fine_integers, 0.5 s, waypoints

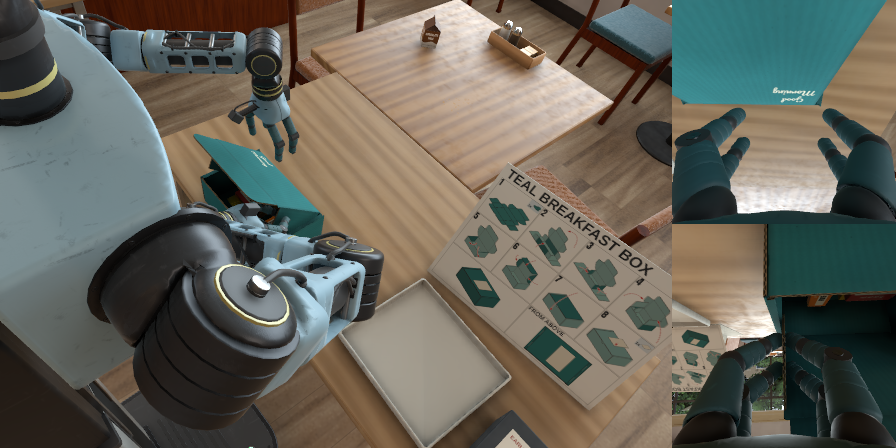R 364 77 131, 82 -1 -58, 2 100 2, 0, tips 18 -7 130, 19 7 131, -19 7 131, -19 -7 130. L 473 245 176, 8 0 -100, 0 100 0, 80, tips 19 48 131, 19 -48 131, -19 -48 131, -19 48 131. Base. Camera 22 -367 899, 46 39 -80, 75 -65 11
36372,7719,13077,405,21857,133,0,1832,-698,13046,1857,711,13051,-1857,733,13056,-1857,-705,13010,47304,24511,17572,55,30578,1,7964,1878,4787,13088,1857,-4797,13112,-1857,-4757,13099,-1857,4770,13117,0,0,0

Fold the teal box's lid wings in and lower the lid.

36449,7731,13063,429,21866,148,0,1844,72,12782,1857,-428,12485,-1857,-508,12465,-1857,202,12605,47795,14053,13972,51,31476,22,7989,1878,4770,13139,1857,-4834,13070,-1857,-4789,13096,-1857,4799,13114,-21,-71,-6
